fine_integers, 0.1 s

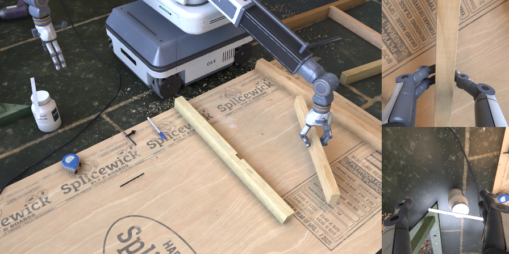R 608 23 265, 0 0 -100, 0 100 0, 126, tips 0 -75 146, 12 74 147, -12 74 147. L -15 832 85, 8 14 -99, 83 -55 -1, 21, tips 0 19 145, 12 -20 146, -12 -20 146. Camera 920 1358 1139, -42 -57 -70, -81 59 0
60793,2330,26514,2,-31406,33,12610,0,-7487,14560,1152,7361,14675,-1152,7361,14675,-1465,83194,8521,-26854,-14369,-2142,2147,0,1877,14498,1151,-1984,14615,-1151,-1976,14612

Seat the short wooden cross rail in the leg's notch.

60790,2330,26501,1,-31409,12,12610,0,-7487,14560,1151,7360,14675,-1152,7360,14675,-1402,82332,11980,-27649,-12272,-2020,682,0,-1217,12810,1152,405,13631,-1151,408,13631
